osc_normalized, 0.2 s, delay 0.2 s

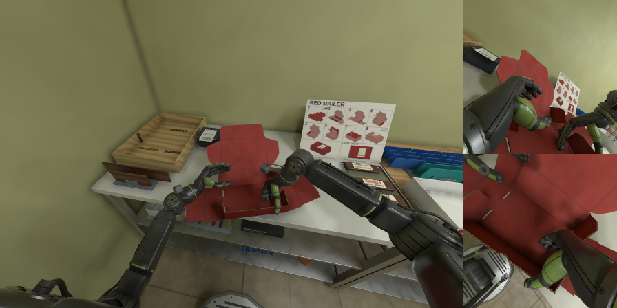R 450 -74 39, -51 -1 -86, 79 39 -47, 84, tips 17 -5 124, 21 95 126, 5 92 125, -12 91 121, -28 95 107. L 506 106 108, 27 -96 -8, -93 -23 -29, 54, tips 15 -13 124, 21 -81 125, 4 -81 125, -13 -82 122, -27 -84 109. Base. Camera 102 16 580, 74 14 -66, 18 -98 0

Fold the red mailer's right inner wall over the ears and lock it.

[0.000, 0.000, 0.000, 0.000, 0.000, 0.000, -0.75, 0.000, 0.000, 0.000, 0.000, 0.000, 0.000, 0.000, 0.000, 0.000, 0.000, 0.000, 0.000, 0.000, 0.000, 0.000, -0.095, -0.019, 0.000, 0.013, 0.007, -0.061, -0.11, 0.000, 0.000, 0.000, 0.000, 0.000, 0.000, 0.000, 0.000, 0.000, 0.000, 0.000, 0.000, 0.000, 0.000, 0.000, 0.000, 0.000, 0.000]
